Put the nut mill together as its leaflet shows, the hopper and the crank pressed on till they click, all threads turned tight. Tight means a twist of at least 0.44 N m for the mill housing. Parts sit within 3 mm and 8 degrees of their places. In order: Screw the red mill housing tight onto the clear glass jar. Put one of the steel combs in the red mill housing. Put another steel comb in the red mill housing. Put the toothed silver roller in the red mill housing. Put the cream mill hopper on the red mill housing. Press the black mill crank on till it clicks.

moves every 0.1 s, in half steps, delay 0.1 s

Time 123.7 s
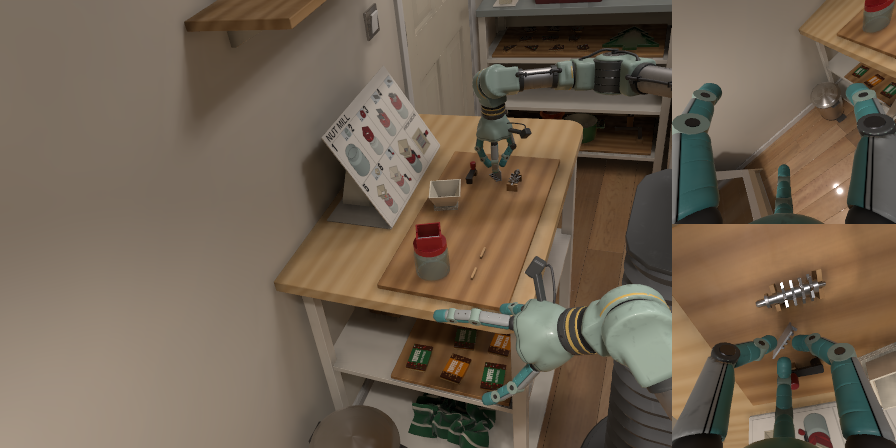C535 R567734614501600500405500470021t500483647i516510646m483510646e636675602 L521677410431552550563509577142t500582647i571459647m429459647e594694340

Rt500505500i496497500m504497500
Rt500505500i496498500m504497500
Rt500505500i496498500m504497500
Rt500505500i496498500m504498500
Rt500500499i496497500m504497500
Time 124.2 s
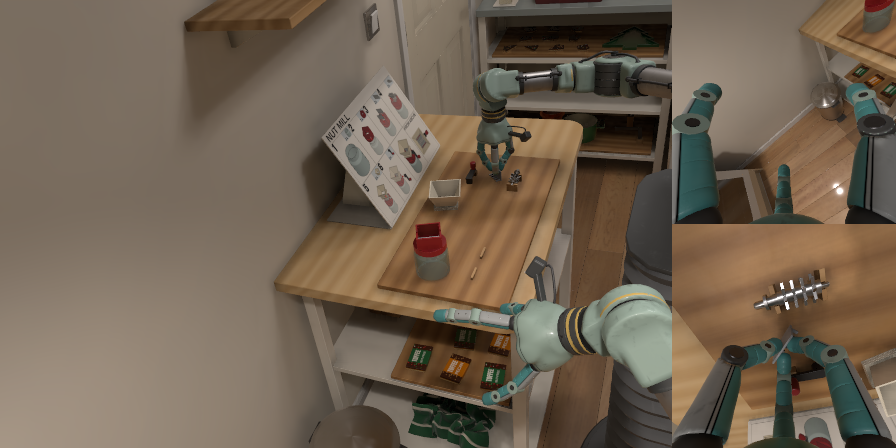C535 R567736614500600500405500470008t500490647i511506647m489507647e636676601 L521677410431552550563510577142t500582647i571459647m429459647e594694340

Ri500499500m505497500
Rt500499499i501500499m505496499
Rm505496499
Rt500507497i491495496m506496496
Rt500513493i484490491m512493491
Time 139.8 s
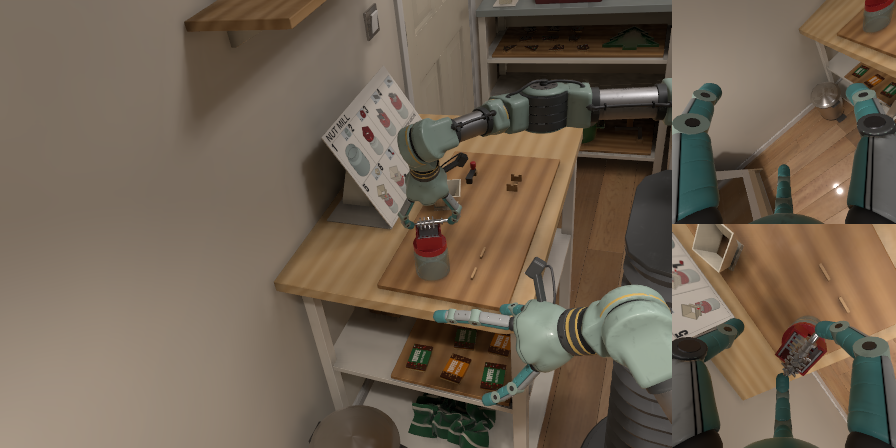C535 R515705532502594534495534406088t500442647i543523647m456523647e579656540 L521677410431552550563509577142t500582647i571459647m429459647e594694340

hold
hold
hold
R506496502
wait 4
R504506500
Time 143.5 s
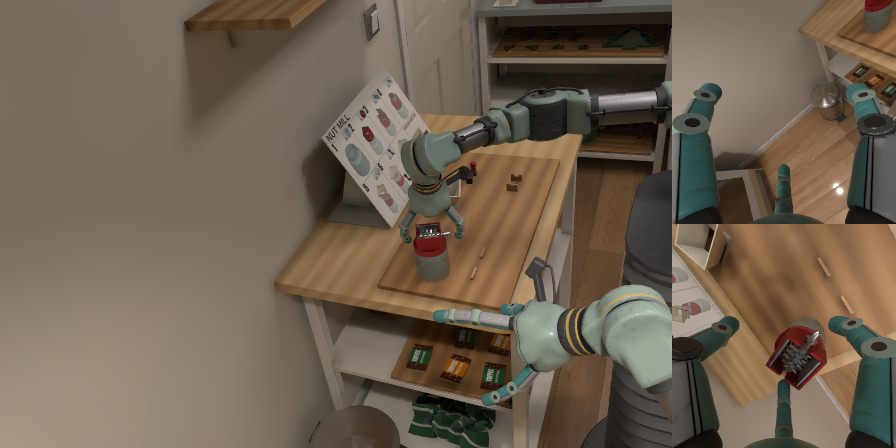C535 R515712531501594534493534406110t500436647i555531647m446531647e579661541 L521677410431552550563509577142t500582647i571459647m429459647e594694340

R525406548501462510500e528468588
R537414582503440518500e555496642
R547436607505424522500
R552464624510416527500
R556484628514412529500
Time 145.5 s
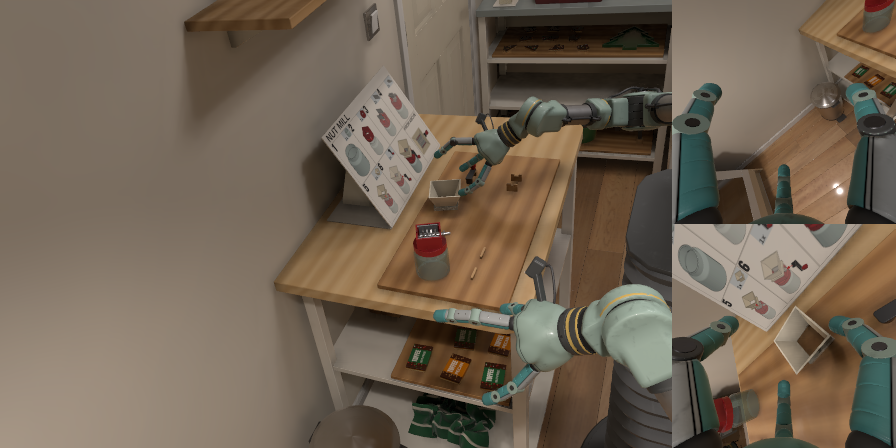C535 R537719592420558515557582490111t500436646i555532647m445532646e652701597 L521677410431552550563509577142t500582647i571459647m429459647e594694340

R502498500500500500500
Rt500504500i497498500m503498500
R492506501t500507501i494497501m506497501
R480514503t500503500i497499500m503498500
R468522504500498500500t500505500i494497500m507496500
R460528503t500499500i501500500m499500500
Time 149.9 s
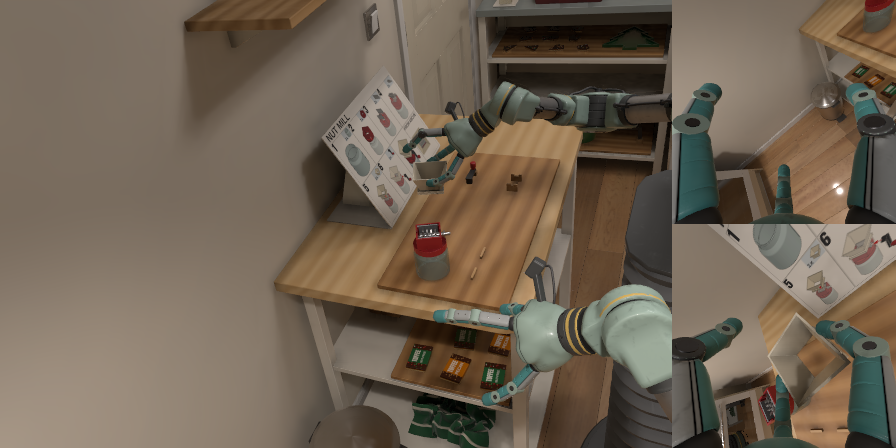C535 R516696566419558510557582493090t500440647i544523647m456523647e623693590 L521677410431552550563509577142t500582647i571459647m429459647e594694340

R460458375
R465470394500494500500
R475480418
R482486439500496502500
R490492463
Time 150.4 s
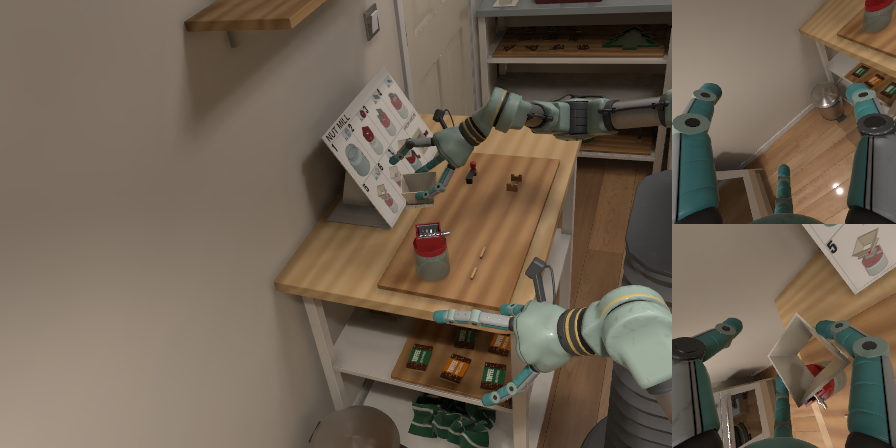C535 R509689545419558507558582496090t500440647i544523647m456523647e607689579 L521677410431552550563509577142t500582647i571459647m429459647e594694340

hold
hold
hold
hold
R505500486500500498500
R508502470500500496500
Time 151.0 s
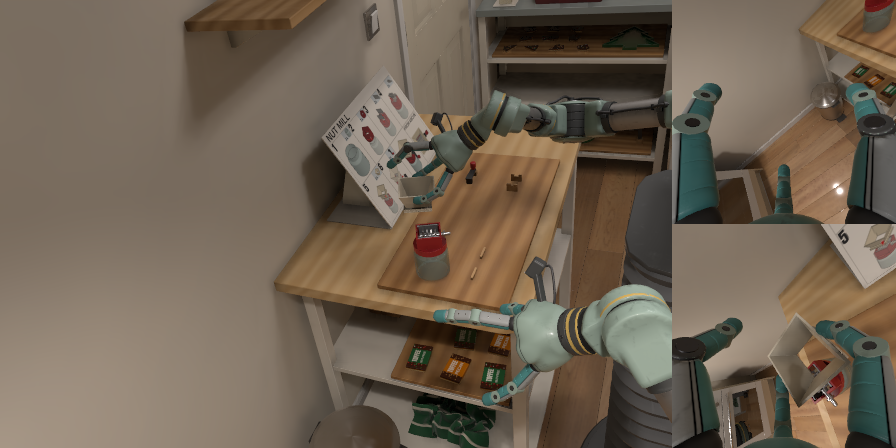C535 R507689542418557506557582496090t500440647i544523647m456523647e604688577 L521677410431552550563509577142t500582647i571459647m429459647e594694340

R511506453500500494500
R514508441500500494500
R516514437500500494500
R516520443500498494500
R513528457
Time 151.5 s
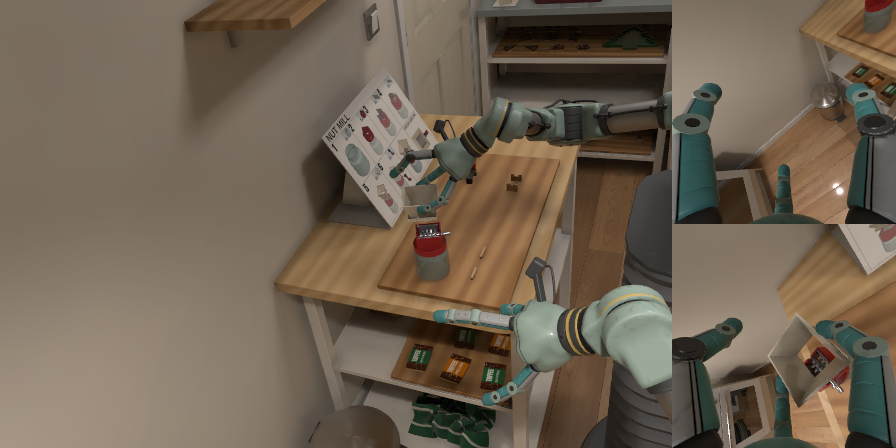C535 R509691533420560506560580496090t500440647i544523647m456523647e601688573 L521677410431552550563509577142t500582647i571459647m429459647e594694340

R510534475
R507532488500500498500e501526486
R504528496
R504520498
R502514500
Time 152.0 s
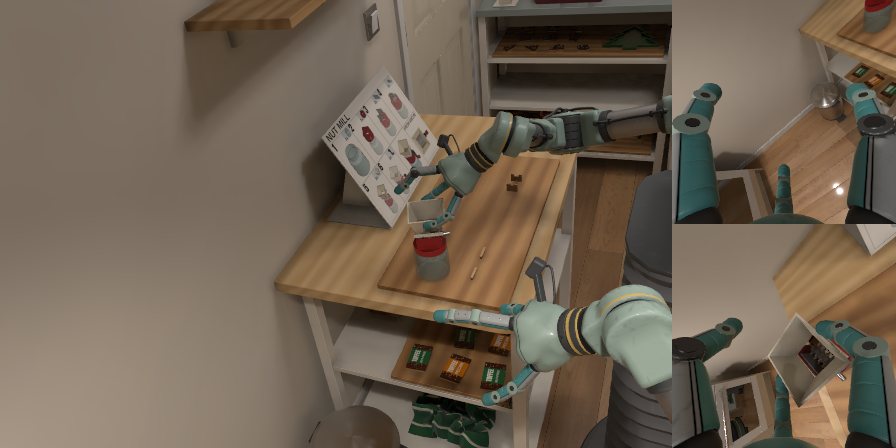C535 R510697528422562506562579497090t500440647i544523647m456523647e600692570 L521677410431552550563509577142t500582647i571459647m429459647e593694340

hold
hold
hold
hold
hold
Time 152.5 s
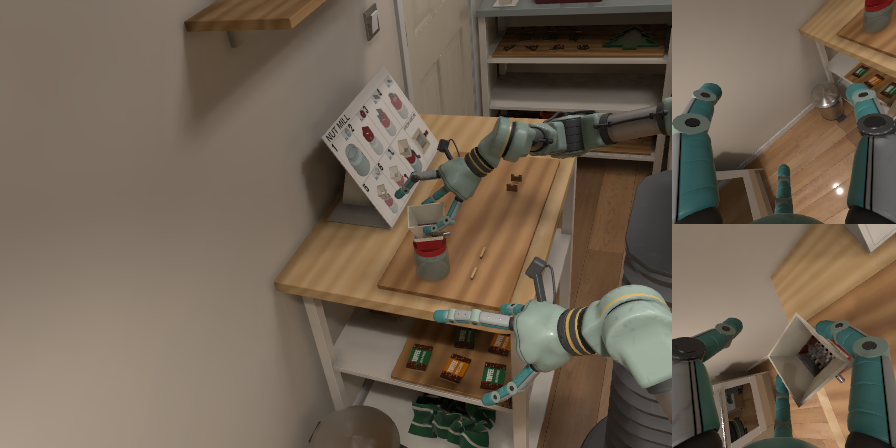C535 R510699528422562506562579497090t500440647i544523647m456523647e601693569 L521677410431552550563509577142t500582647i571459647m429459647e593694340

hold
hold
R504496502
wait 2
Ri495499500m505499500
Ri500499500m501500500
Rt500498500i501501500m499501500
R502494500t500497500i502502500m498502500
R502482500t500495500i503502500m497502500
R502466500t500493500i510506500m491506500
R504450500t500498500i508506500m492506500
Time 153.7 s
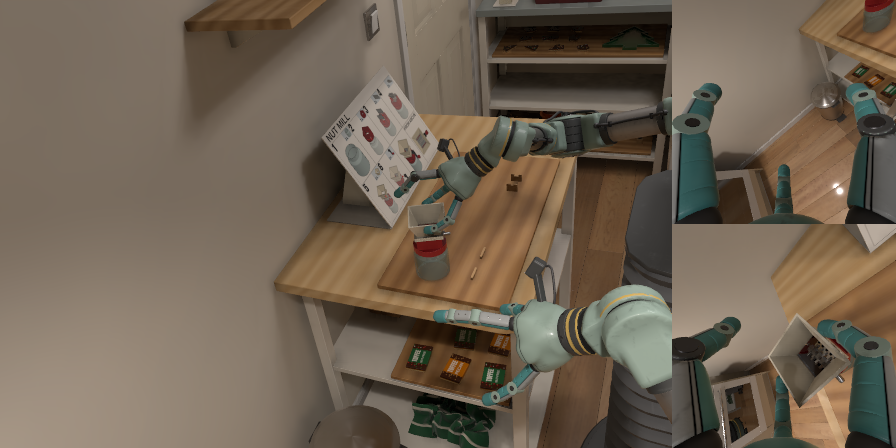C535 R510699528422562506562579497095t500438647i546524647m453524647e600693570 L521677410431552550563509577142t500582647i571459647m429459647e593694340

R504444500t500502500
R504454500m498503500
R504470500t500503500i500502500
hold
hold
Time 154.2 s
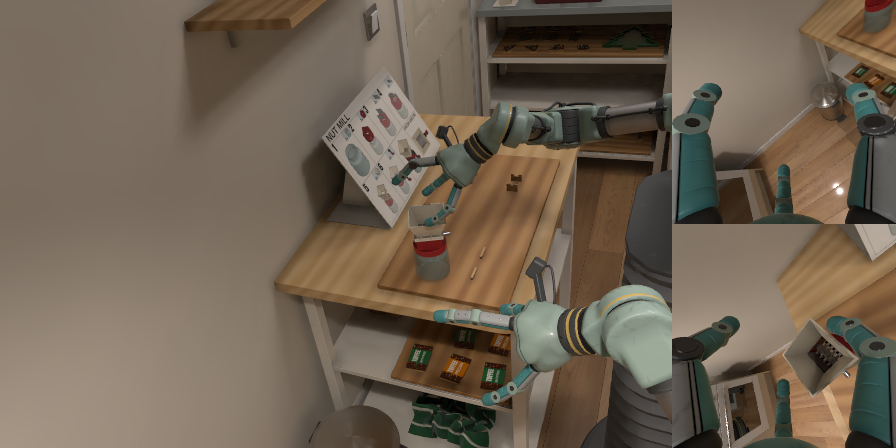C535 R510691528422562506562579497108t500437647i554530647m446530647e598687570 L521677410431552550563509577142t500582647i571459647m429459647e593694340

hold
hold
R507496508490508499500t500508500i494496500m507497500 L502498500t500492500i493504500m507504500
R511494519480520497500t500512500i491494500m510495500 L500498500t500488500i489506500m511506500
R518492533462536494500i491495500 Lt500489500i490506500m510506500
R521490545448550493500t500507500i490495500m510494500e506504504 L498500500502498498500t500491500i491505500m509505500
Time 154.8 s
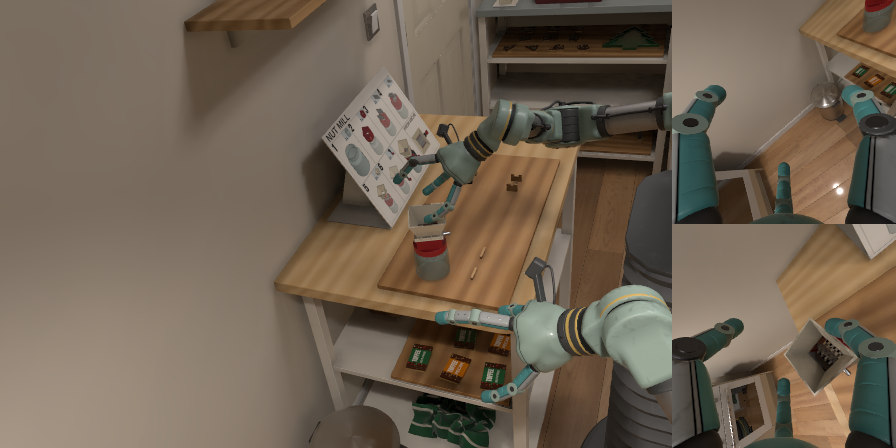C535 R510690528422562506562578492097t500444647i549528647m451528647e598687570 L521677410431552550563509577134t500575647i565463647m435462647e593694340

R527490554439560490500t500504500i490494500m510494500e507502508 L484502501510494495500t500494500i491505500m509505500
R528490558435564490500t500503500i490494500m510494500e507496510 L464504502523486491500t500495500i496502500m504502500
R528490560433566490500t500506500i491494500m510495500e511494517 L432506504541476483500t500495500i497502500m503502500
R528490562433568490500t500511500i495497500m505497500e511488519 L403508508558466476500t500499500i497502500m503502500
R528492562435572490500t500501499i498499499m502499499 L382514527570462466500t500491501i482511500m518511500
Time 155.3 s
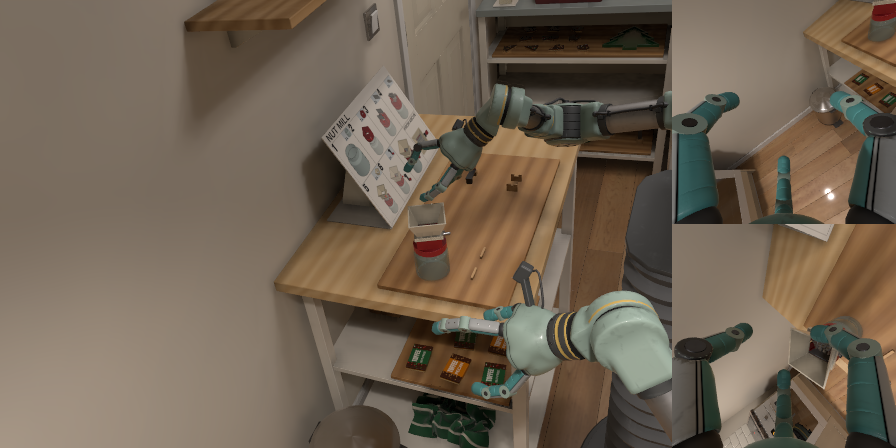C535 R515689538429570508554562443070t500453647i535520647m464520647e600687572 L516678410430550551559500581111t500564647i555468647m445468647e592695341

R528494562437574490500t500506499i491495498m508495498 L371518550575462461500t500498500i498501500m502501500
R528496560439576490500t500504500i498499500m501499500 L369520576573466457500i498501500m502501500
R528498562440576490500t500506500i494497499m506497499 L374520598569472454500t500501499i507496499m493496499e384492559
R528498560444576490500t500512498i488493496m512493496 L387516613561478454500e377494572
R528500558446574491500t500501500i502501500m498501500 L400512624553482453500e374504592
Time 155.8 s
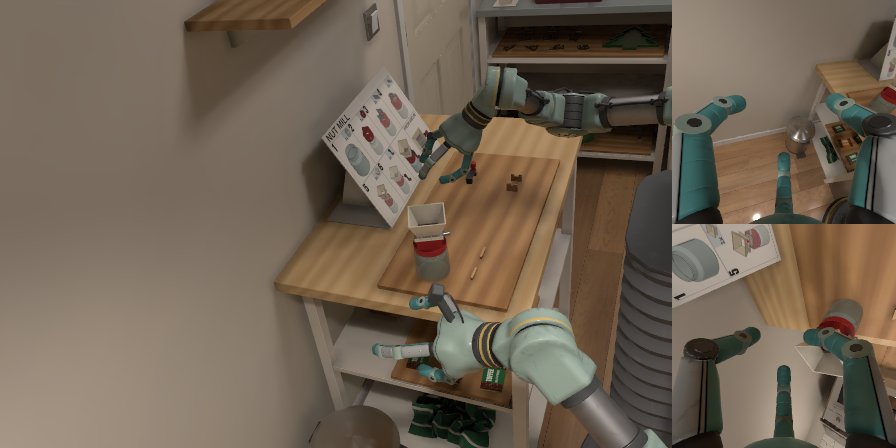C535 R520688549437577510519527406055t500462646i529517646m470517646e603683578 L492681420430544557533450580100t500561647i549472647m451472647e577696348

R528502558448576493500 L415504639545486455500e373508612
R528504558448578493500 L428496652537490454500e371508632
R528506560450580493500 L441488667531492454500
R530510562450582493500 L453480673525494453500
R530510562452584493500 L465472680521494455500
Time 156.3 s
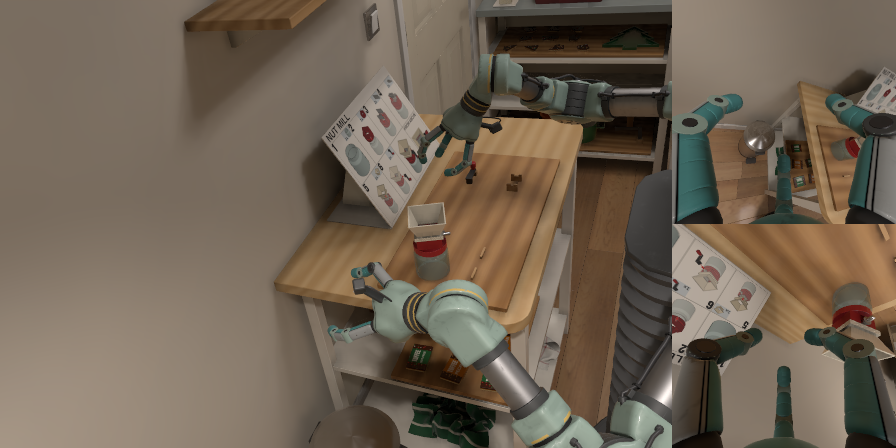C535 R525690560447584511471494405056t500464646i531518646m469518646e607679583 L475684445439547564505422562103t500560647i552470646m449470646e553697368

R530512562454586493500e521480523 L477466681517494455500
R528514560456586491500e519484519 L490464682511494455500
R528514560458588491500 L503462681505492454500e422430659
R528516560460588493500 L519462680497488452500e430402652
R530518560462590494500 L531464678491484451500e441378645
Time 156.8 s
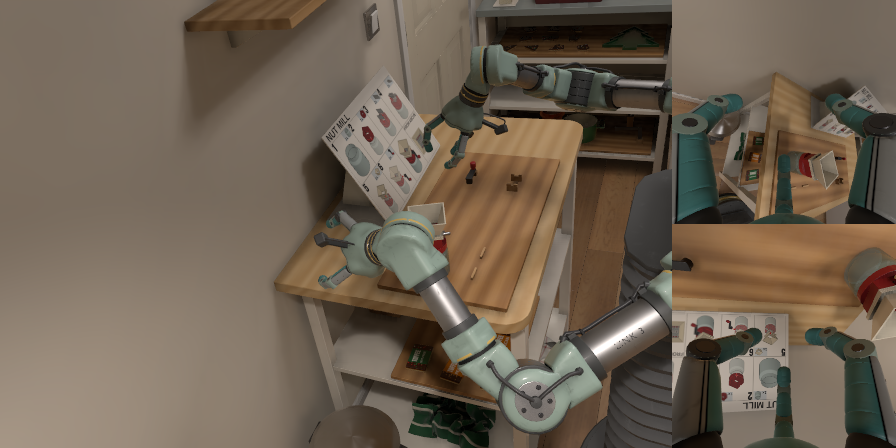C535 R530693572457590511425472440056t500463646i531518646m469518646e612674589 L470680479452557567478418553103t500560647i552470646m449470646e535690398

R530522560464592494500 L547474673485476447500e455366641
R530524560466592494500 L561486668477466444500e470354650
R528524560470592494500 L575500649472454442500e486358655
R528526560470592494500e506494506 L586512628466446442500e506368661
R528528560474594494500e511486509 L596522596461438443500e522386654
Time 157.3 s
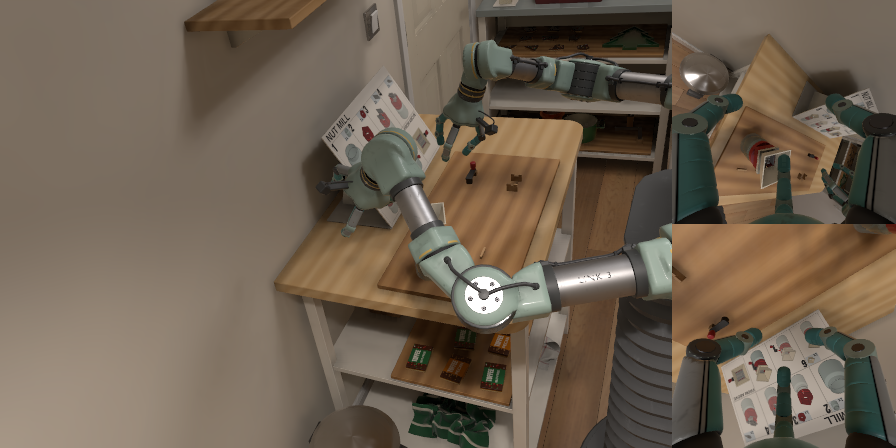C535 R535698583468594512405468499056t500463646i531518646m469518646e616671592 L479677512467577554443438554103t500560647i552470646m449470646e526666425

R528530558476594494500 L606528573459432445500e533402648
R528532558478594495500 L611538549459430449500
R528534558480594495500 L614546535459430451500
R528536558482596493500 L607550523465440458500
R526536558484596493500 L593550514470450464500
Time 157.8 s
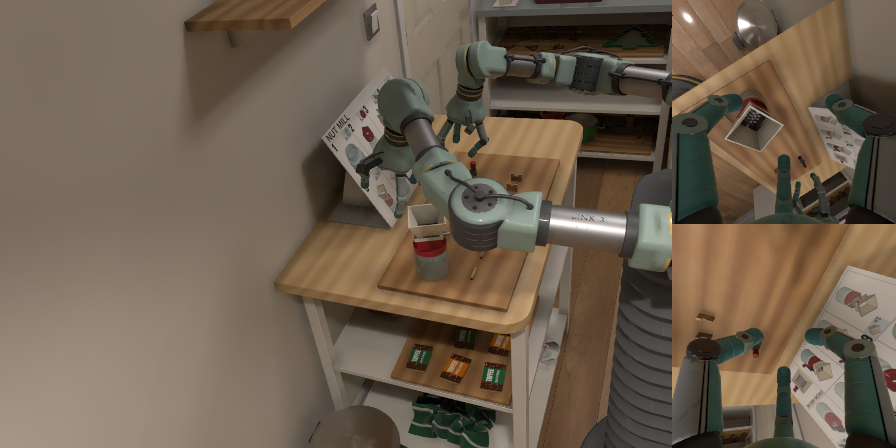C535 R541704595480597512423476559056t500463646i531518646m469518646e620669595 L499684526483597520408477532103t500560647i552470646m448470646e531648450

R526538558486596493500 L576544507476462472500
R527540556490596495500 L558538504481470479500
R529542556494596496500 L540526501
R529544556496596496500 L524514500495490492500
R527544556498594494500
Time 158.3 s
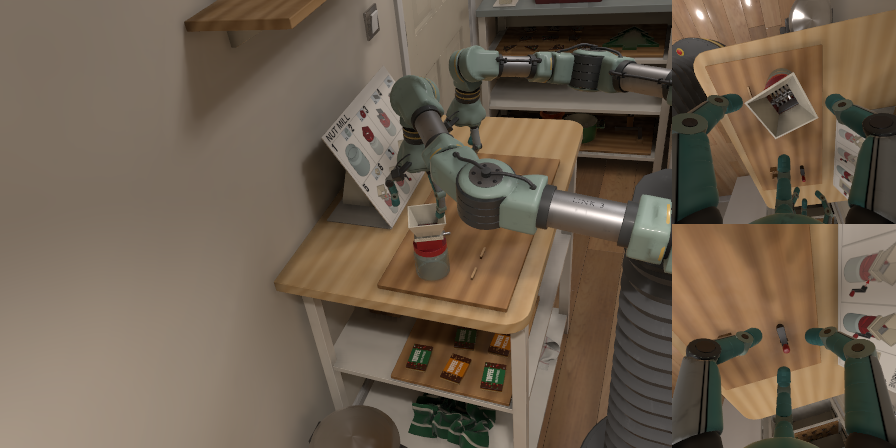C535 R546712607492599512472486595056t500463646i531518646m469518646e620667595 L513693528498600501400498508103t500560647i552470646m448470646e536649461

R525544554498592494500
R523540546498582496500 L502498496
R520532539500568496500 L502498496500500500500
R518524529500552498500
R513516521500538498500 L502496496
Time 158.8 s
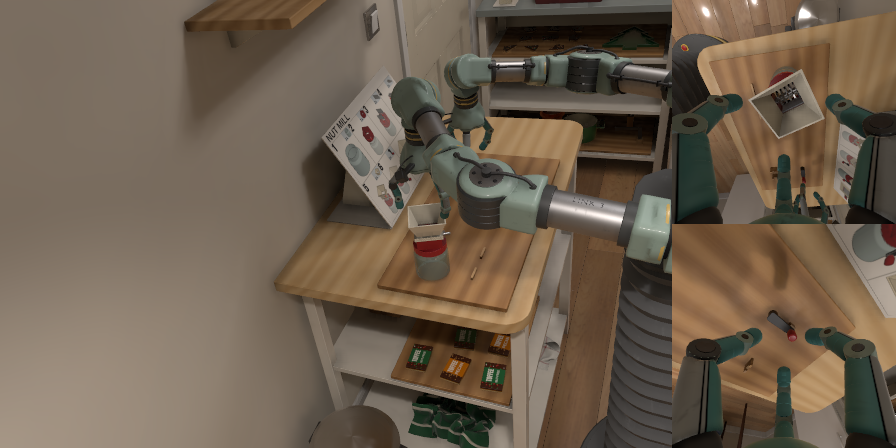C535 R550721617503599512528488595056t500463646i531518646m469518646e618668594 L514694528500600500400500507103t500560647i552470646m448470646e536649462

R509510511500526498500
hold
hold
hold
hold
